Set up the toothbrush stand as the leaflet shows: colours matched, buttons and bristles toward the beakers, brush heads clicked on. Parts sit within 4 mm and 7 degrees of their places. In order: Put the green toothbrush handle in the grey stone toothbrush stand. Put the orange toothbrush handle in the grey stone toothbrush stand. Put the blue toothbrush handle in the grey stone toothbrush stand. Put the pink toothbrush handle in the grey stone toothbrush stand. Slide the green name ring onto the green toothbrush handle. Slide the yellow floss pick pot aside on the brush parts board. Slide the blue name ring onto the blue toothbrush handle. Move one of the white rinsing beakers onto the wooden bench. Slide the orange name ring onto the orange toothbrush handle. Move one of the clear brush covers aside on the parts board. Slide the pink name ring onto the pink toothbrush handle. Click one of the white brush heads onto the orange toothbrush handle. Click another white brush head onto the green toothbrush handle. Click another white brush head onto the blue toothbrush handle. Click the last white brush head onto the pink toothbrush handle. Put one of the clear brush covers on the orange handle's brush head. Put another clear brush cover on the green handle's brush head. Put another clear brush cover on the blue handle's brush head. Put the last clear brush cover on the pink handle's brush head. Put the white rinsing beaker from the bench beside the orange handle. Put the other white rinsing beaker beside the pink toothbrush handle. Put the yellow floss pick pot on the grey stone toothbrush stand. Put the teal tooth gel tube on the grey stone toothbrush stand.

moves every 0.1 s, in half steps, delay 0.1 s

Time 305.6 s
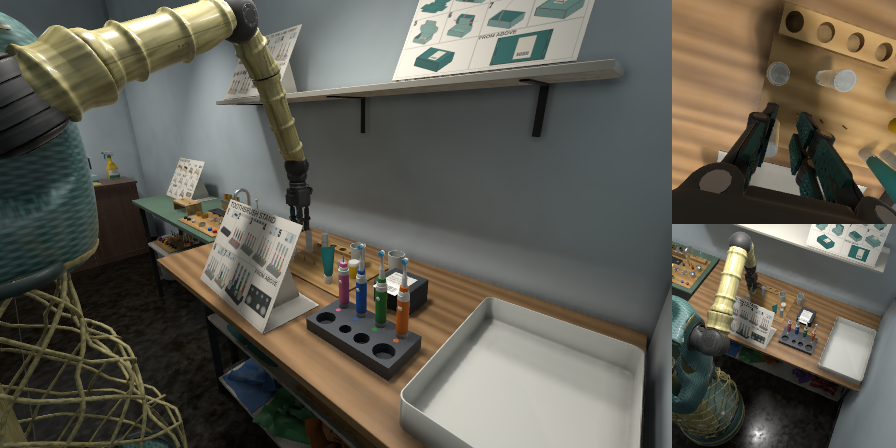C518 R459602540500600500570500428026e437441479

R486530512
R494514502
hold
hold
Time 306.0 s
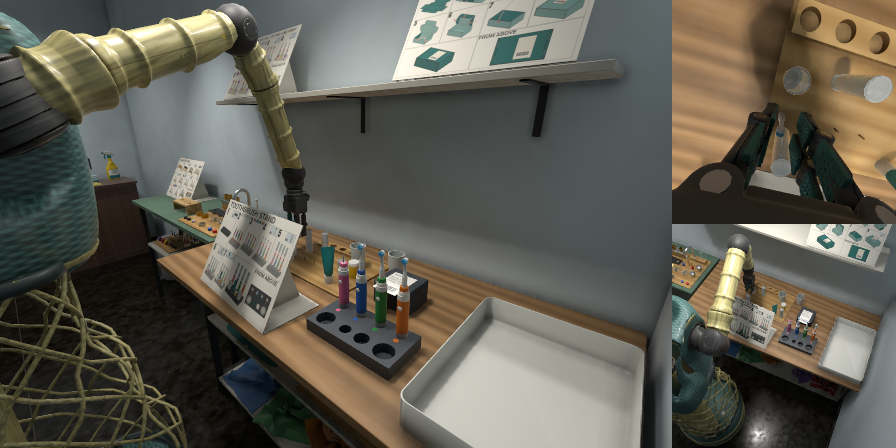C518 R458605540500600500570500428026e436445481

hold
R501526502
R501552502
R500564500
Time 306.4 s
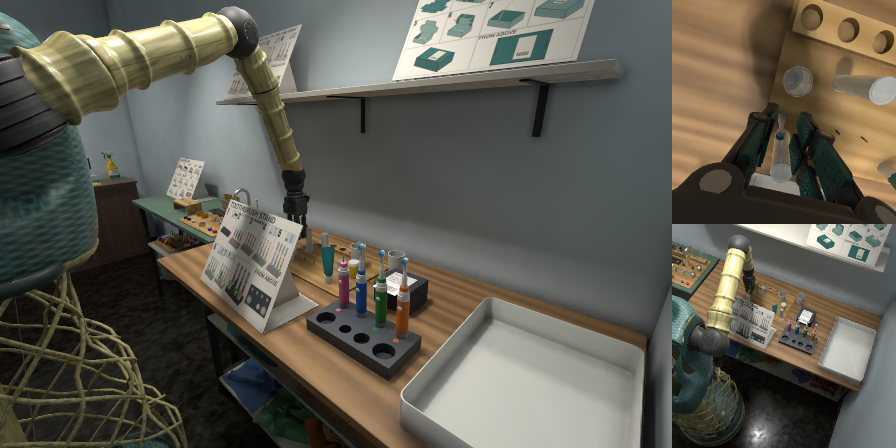C518 R458611541500600500570500428026e436450483

R501558502
R500542500
R499526498
R499512498
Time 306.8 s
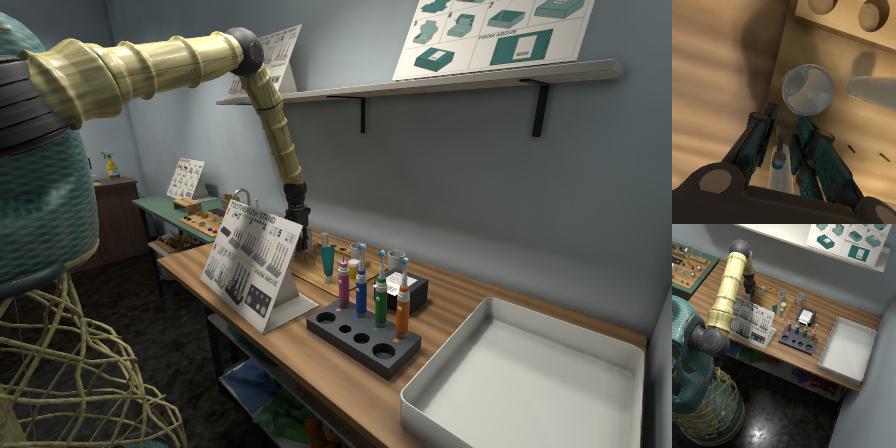C518 R458621541500600500570500428026e437458485

hold
hold
R498500501502502499474
hold
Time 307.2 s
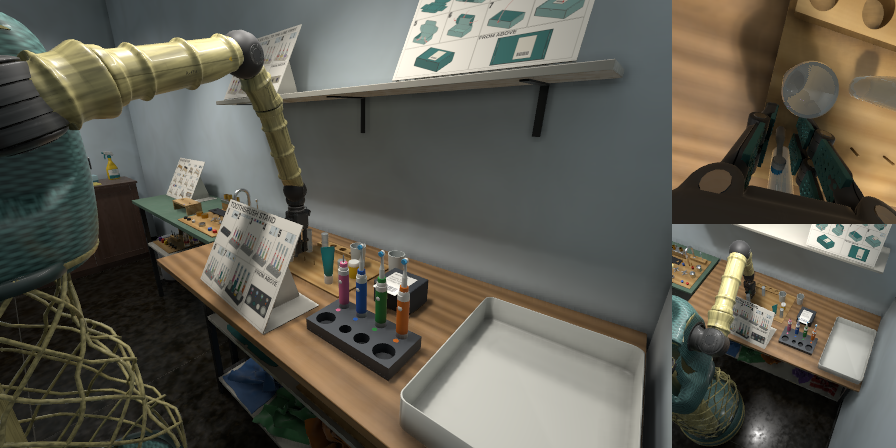C518 R458621541500600501569501428022e437458485

R499498498500500500500
hold
R500500500
hold
